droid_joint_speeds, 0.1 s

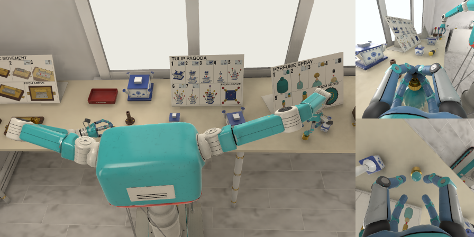R joints 62 106 -96 56 128 -70 -125, 271 -793 97, 2 1 -100, 18 98 1, 51, tips 0 -32 123, 32 0 123, 0 32 123, -32 0 123. L joints 78 91 -124 124 47 49 147, 352 239 120, 34 -94 -6, -65 -28 71, 10, tips 0 9 120, 7 0 119, 0 -15 122, -15 0 122. Torso joints 340. Base. Camera -752 -167 1431, 65 3 -76, -4 -100 -7

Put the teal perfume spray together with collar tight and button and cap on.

[0.00, 0.00, 0.00, 0.00, 0.00, 0.00, 0.00, 0.59, 0.000, 0.000, 0.000, 0.000, 0.000, 0.000, 0.000, 0.000, 0.000, 0.000, 0.000, 0.000, 0.00, 0.00, 0.00, 0.00, 0.00, 0.00, 0.00, 0.76, 0.000, 0.082, 0.010, 0.096, 0.000, 0.015, 0.000, -0.096, 0.020, -0.096, 0.000, 0.020, 0.000, 0.000, 0.000, 0.00]
